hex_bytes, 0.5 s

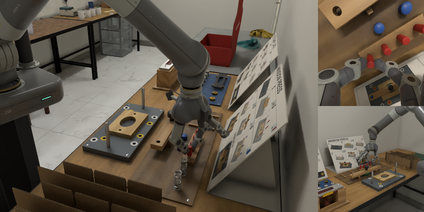R 104 495 688, 6 100 4, 82 -7 57, 11, tips 0 -19 176, 30 112 168, 0 15 177, -30 116 164. Base. Camera 1364, 1 46 89, 100 -2 0

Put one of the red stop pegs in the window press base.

B945965848087EA94FFFF8008008008007DB812800800800800780856800800800
